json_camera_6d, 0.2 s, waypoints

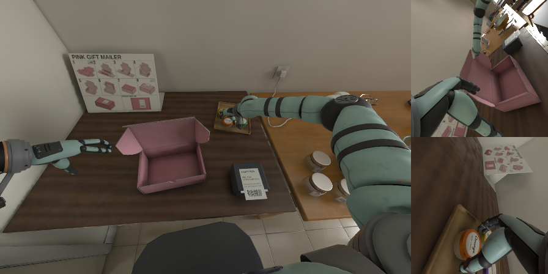R 125 -94 756, 15 38 91, -81 -48 34, 70, tips 13 -2 105, 18 80 106, 3 82 105. L -313 63 378, 1 42 91, -76 59 -27, 81, tips 13 10 103, 17 -87 105, 3 -90 105. Base. Head -11 43. Camera 579, 3 -61 -79
{"right": {"position": [0.125, -0.094, 0.756], "rotation": [-0.567, 0.789, -0.236, -0.810, -0.480, 0.338], "gripper": 0.070, "thumb": [0.013, -0.002, 0.105], "index": [0.018, 0.080, 0.106], "middle": [0.003, 0.082, 0.105]}, "left": {"position": [-0.313, 0.063, 0.378], "rotation": [0.651, 0.685, -0.328, -0.759, 0.593, -0.269], "gripper": 0.081, "thumb": [0.013, 0.010, 0.103], "index": [0.017, -0.087, 0.105], "middle": [0.003, -0.090, 0.105]}, "base": [0.000, 0.000, 0.000], "head": [-0.190, 0.758]}

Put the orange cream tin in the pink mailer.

{"right": {"position": [0.125, -0.084, 0.769], "rotation": [-0.575, 0.783, -0.237, -0.804, -0.487, 0.341], "gripper": 0.069, "thumb": [0.013, -0.002, 0.105], "index": [0.018, 0.080, 0.106], "middle": [0.003, 0.081, 0.105]}, "left": {"position": [-0.314, 0.063, 0.377], "rotation": [0.650, 0.687, -0.324, -0.760, 0.587, -0.279], "gripper": 0.080, "thumb": [0.013, 0.010, 0.103], "index": [0.017, -0.088, 0.105], "middle": [0.003, -0.089, 0.105]}, "base": [0.001, 0.000, 0.000], "head": [-0.188, 0.758]}
